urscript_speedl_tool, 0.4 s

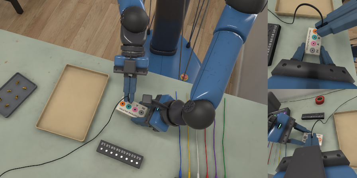R -9 626 275, -7 61 -79, -99 6 13, 5. L 25 677 245, -58 76 28, 44 0 90, 49. Camera 697, 1 90 44, 100 -1 0

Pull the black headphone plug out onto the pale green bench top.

speedl(in_tool([-0.021, -0.005, -0.024, -0.23, -0.27, 0.65]), a=5) # right
rq_move(254) # right
speedl(in_tool([0.000, 0.000, 0.000, 0.00, 0.00, 0.00]), a=5) # left
rq_move(148) # left
